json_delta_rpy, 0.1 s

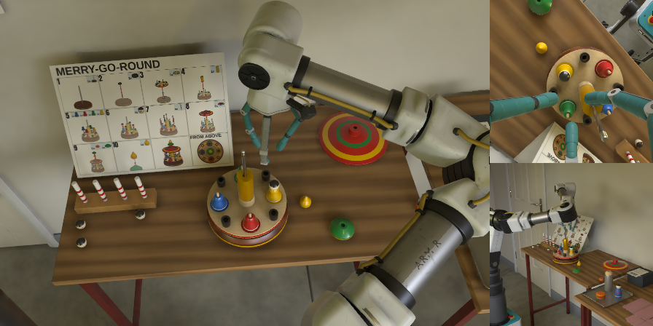R 504 -266 247, 0 3 -100, -15 99 3, 35, tips 0 -24 199, 21 12 199, -21 12 199. Base. Camera -40 -152 979, 58 -7 -81, -18 -98 -4

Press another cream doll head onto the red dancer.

{"arm": {"position": {"x": -0.5, "y": 21.6, "z": 7.2}}}
